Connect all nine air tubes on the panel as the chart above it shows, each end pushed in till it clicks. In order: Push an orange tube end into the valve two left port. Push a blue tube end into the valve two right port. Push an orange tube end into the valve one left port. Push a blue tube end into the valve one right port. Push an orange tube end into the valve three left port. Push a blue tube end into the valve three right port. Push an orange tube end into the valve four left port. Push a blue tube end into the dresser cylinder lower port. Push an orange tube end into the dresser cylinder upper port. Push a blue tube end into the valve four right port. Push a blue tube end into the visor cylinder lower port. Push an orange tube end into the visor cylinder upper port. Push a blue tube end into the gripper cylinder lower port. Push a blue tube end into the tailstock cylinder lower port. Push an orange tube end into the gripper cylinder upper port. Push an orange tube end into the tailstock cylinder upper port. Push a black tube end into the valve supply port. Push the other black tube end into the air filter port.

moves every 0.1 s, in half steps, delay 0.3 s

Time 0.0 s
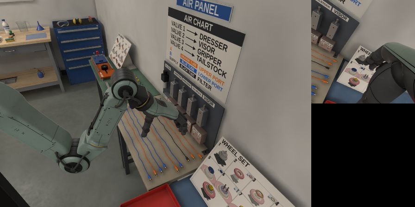C537 R507621372500600500596500529115t519487648i527625649m505626650r484626645e430635353

hold
B500500502
B500500506
B500500513
B500500520
B500500526
R499500502 B500500531
B500500537
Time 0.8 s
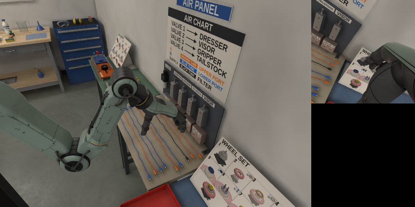C537 R505621377500600500595500532115t519487648i527625649m505626650r484626645e430635356

B500500542
B500500547
B500500552
R499500502 B500500556
B500500559
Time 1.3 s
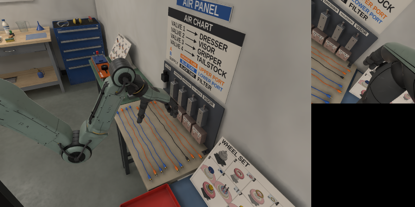C537 R499621396500600500590500544115t519487648i527625649m505626650r484626645e428635363

B500500562
B500500564
B500500566
B500500567
B500500568
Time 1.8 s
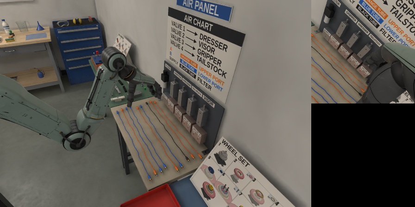C537 R483622426500600500577500563115t519487648i527625649m505626650r484626645e421635377

B500500568
B500500568
B500500567
B500500564
B500500562
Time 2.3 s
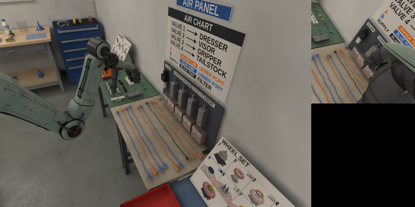C537 R457622455500600500558500581115t519487648i527625649m505626650r484626645e410635392

B500500559
B500500556
B500500552
B500500548
B500500543
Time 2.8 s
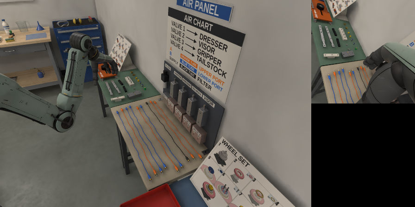C537 R427622475500600500537500593115t519487648i527625649m505626650r484626645e396635402

B500500538
R502500499 B500500532
B500500526
B500500520
R502498499 B500500514
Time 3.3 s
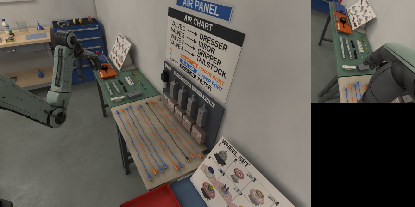C537 R402622484500600500520500598115t519487648i527625649m505626650r484626645e383635408

B500500508
R502500499 B502500502
B509500500
B520500500
B531500500
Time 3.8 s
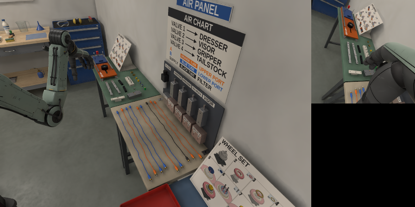C537 R396621486500600500515500599115t519487648i527625649m505626650r484626645e380635409

B540500500
B548500500
B553500500
B556500500
B556500500
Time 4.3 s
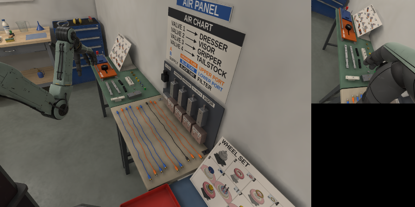C537 R398621501500600501515499599115t519487648i527625649m505626650r484626645e382635422

B554500501
B550500501
B545500501
B537500500
B527500500
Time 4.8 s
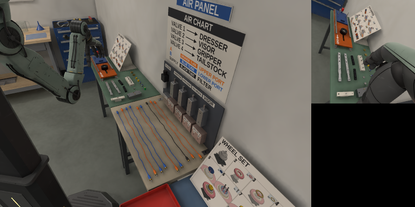C537 R403622532500600500515500599115t519487648i527625649m505626650r484626645e387635451

B516500500
B506500499
B500500493
B499500483
B499500473
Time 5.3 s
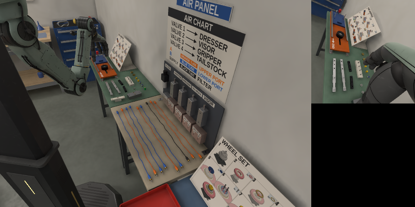C537 R405622547500600500515500599115t519487648i527625649m505626650r484626645e389635469

R505502503 B500500463
B500500455
B500500448
B500500443
B500500440
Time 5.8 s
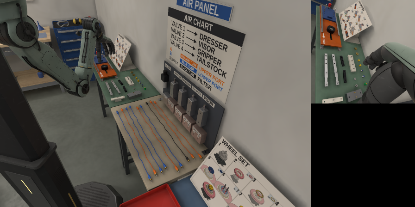C537 R419622543500600500525500597115t519487648i527625649m505626650r484626645e395635468

B500500438
R502500499 B500500438
B500500440
R500500500 B500500444
B500500449
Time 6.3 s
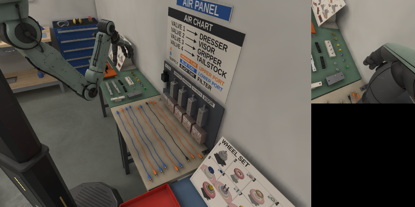C537 R449621528500600500546500589115t519487648i527625649m505626650r484626645e409635461

B500500455
B500500463
R499500502 B500500473
B500500484
R497500503 B500500493
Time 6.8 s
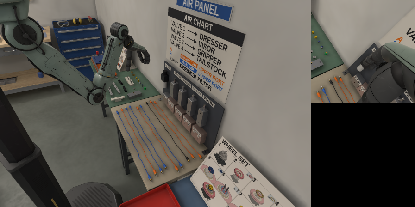C537 R473621509500600500562500578115t519487648i527625649m505626650r484626645e420635451

hold
hold
hold
hold
hold
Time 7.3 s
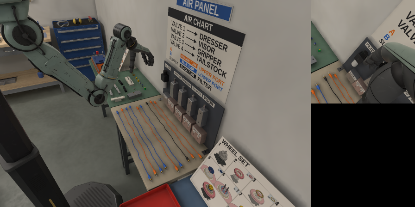C537 R477622505500600500566500575115t519487648i527625649m505626650r484626645e423635448

R500508500e500510500
R500524500e500524500
R500540500e498538499
R500550500e494544495
R500548500e495544497
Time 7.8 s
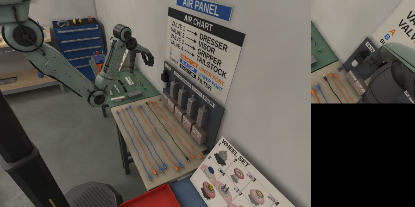C537 R477623506500600500566499575115t519487648i527625649m505626650r484626645e423635448

R500542500e499542498
R500538500e500540500
R500538500e500540500
R500538500e500540500
R500532500e505536503
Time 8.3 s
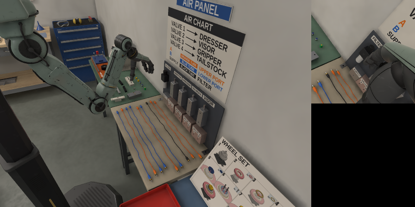C537 R477636506500600500566500576115t519487648i527625649m505626650r484626645e422647448

R500518500e508524506
hold
R500498500
hold
hold
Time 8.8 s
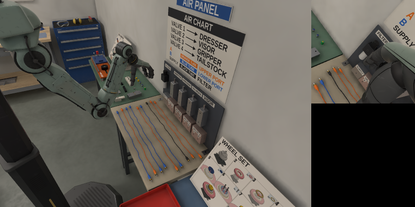C537 R477643506500600500566500575115t519487648i527625649m505626650r484626645e423657449

hold
Ri499500500m500497500
Ri497500500m500477497r500485501
Ri495500500m501444479r500454492
Ri494500499m502436451r502429461
Rm502458448r503443442
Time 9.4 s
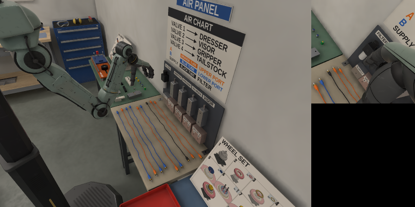C537 R477643506500600500566500575115t519487648i526625649m505617649r484622646e423656449

Rm502485466r503474451
hold
Rm500499496r500499492
Rt500501500i499501500m500500498r500501495
R494504502501502502500t500504501i499497500
